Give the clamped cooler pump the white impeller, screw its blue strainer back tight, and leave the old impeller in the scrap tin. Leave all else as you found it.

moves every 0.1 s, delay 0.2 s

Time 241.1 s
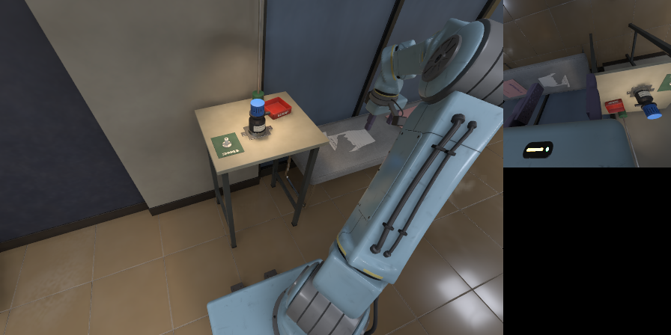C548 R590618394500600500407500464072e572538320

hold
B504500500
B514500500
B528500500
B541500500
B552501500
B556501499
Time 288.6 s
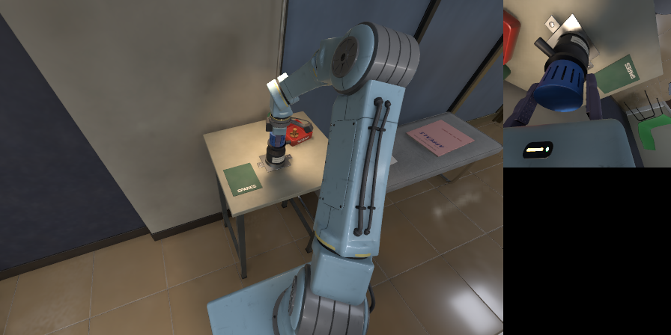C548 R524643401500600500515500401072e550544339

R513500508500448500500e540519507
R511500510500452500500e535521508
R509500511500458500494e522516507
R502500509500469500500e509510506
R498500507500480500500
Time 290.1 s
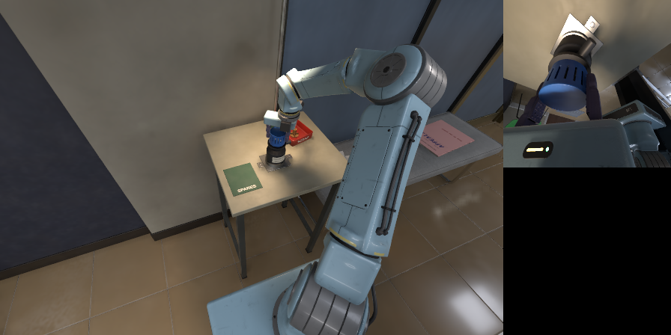C548 R530643407500600500595500469056e567554344

R497500495500525500490
R494501493500539500500e478485495
R492501492500548500500e467480493
R489501493500552500500e468484494
R488501495500552500500
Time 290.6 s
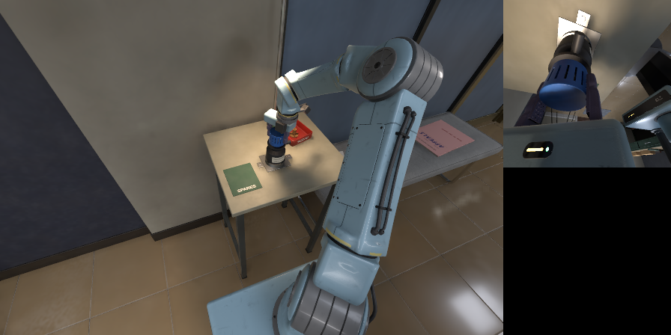C548 R528643404500600500565500424055e558549342

R487501498500553500500
R487501500500552500500
R487501503500552500500
R487501505500553500500
R488501508500554500500
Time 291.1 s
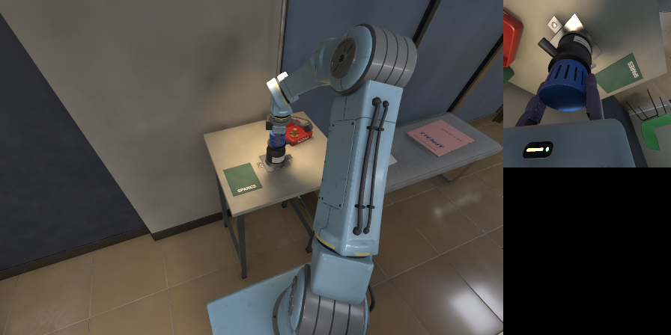C548 R521643402500600500473500404055e545544341

R489501510500556500500
R492501512500555500500
R494501513500554500500
R497501514500555500500
R500501515500554500500
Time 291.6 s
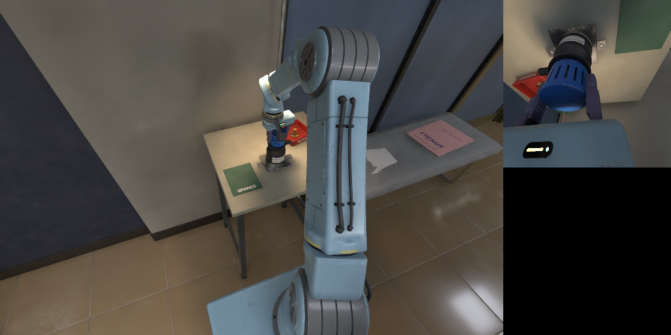C548 R516643407500600500403500475055e533546342

R502501514501555500500e487507506
R505501513501554500500
R508501512500555500500
R510501510500555500500
R511501508501555500500
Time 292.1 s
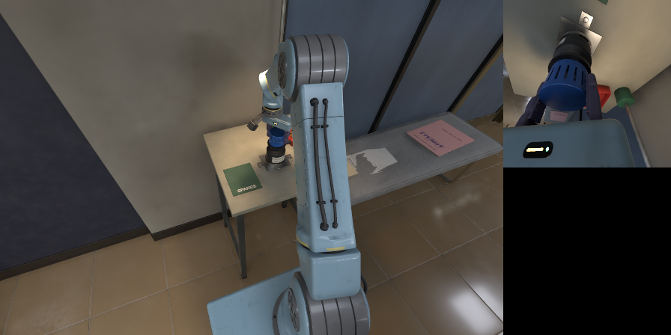C548 R518643414500600500429500570056e525549345

R512501505501554500500
R513501503500554500500
R513501500500555500500
R512501497501554499500
R512501495500555499500
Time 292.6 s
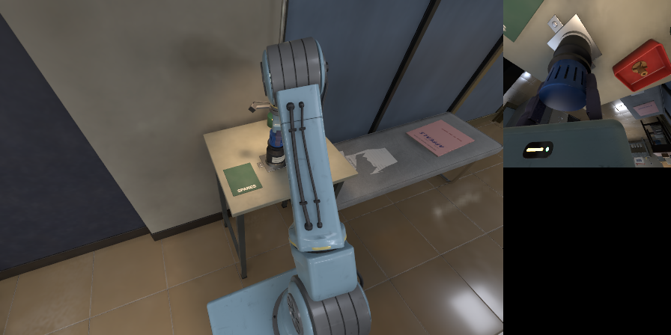C548 R524643416500600500514500599056e519551346

R510501492500555500500
R508501490500556499500
R505501490500553499500
R503501490500547499500e484501495
R501501491500541499500e485501495
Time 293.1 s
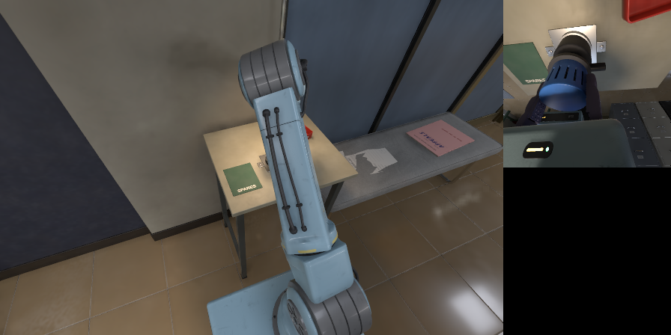C548 R530643411500600500595500530055e508552344

R499501493500535499500
R498501494500529499500
R498501496500523499500
R498501496500516499500
R498501497500509500500
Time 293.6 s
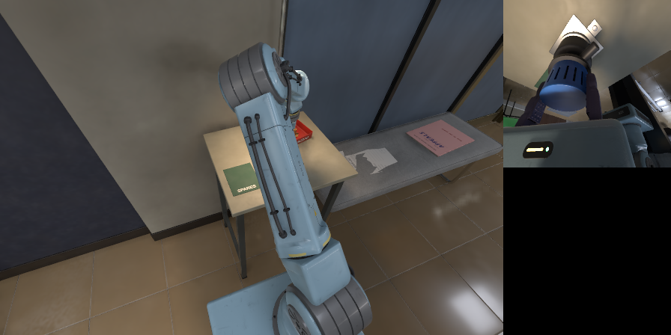C548 R530644408500600500596500472056e502553342

hold
hold
R499501499500503500516
hold
hold
hold
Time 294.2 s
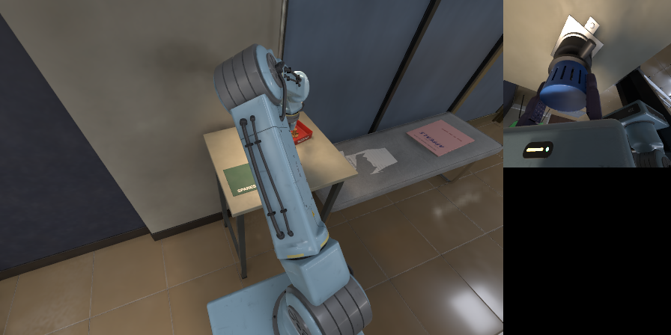C548 R530644407500600500594500466058e501553342

hold
hold
R500497499
R502491498
R503480496
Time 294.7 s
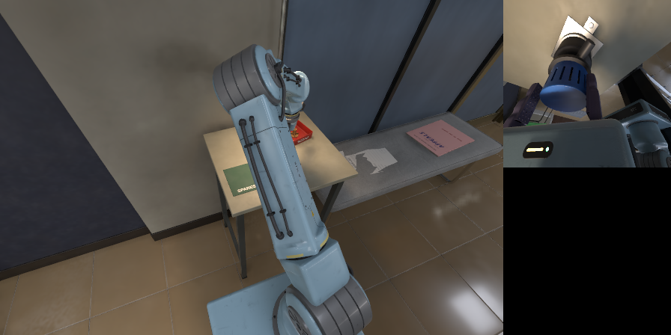C548 R530644407500600500593500464072e501554342

R503469493
R502465485
R501468472
R500474465
R500481467
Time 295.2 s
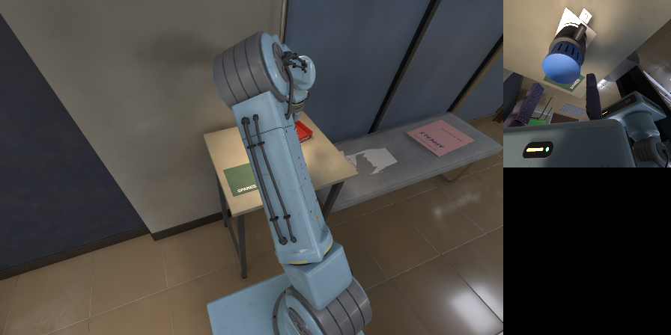C548 R531628400500600500593500464072e502543331

R501488476
R501495488
hold
hold
hold
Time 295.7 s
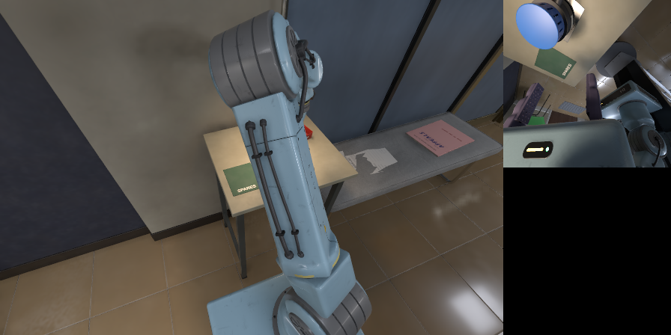C548 R532622389500600500593500464072e504536321

hold
hold
hold
hold
hold
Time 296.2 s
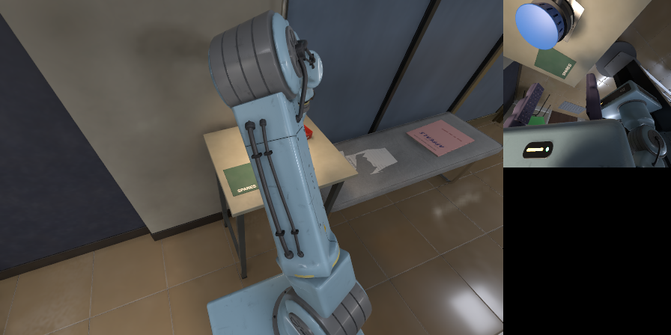C548 R532622389500600500593500464072e504537322

hold
hold
hold
hold
hold
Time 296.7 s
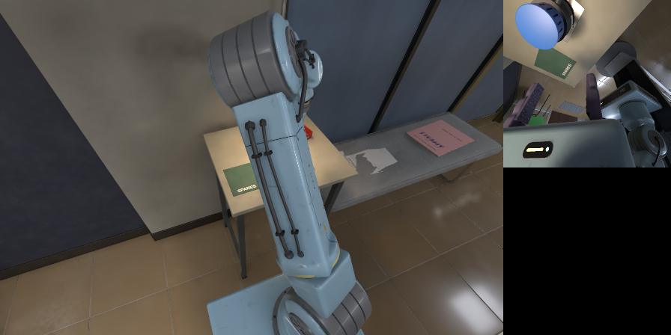C548 R532622389500600500593500464072e504537322

done
